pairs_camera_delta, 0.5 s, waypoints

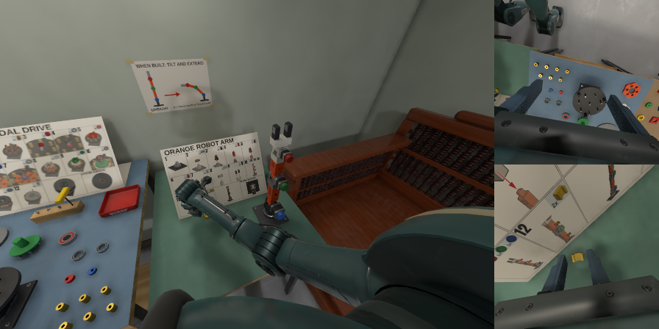R -172 194 686, 5 53 84, 99 9 -11, 33. L -456 195 146, 0 79 62, -93 23 -29, 110. Base. Head -22 38. Camera 622, 0 -79 -62

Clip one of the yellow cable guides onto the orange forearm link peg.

R: position x=+0 y=+23 z=+19 rotation rx=+0.3 ry=+0.7 rz=+0.5 grip=-33 | L: position x=+0 y=+0 z=+0 | base forward=+0 left=+0 turn_left=+0.0 | head pan=+0.1 tilt=+0.0
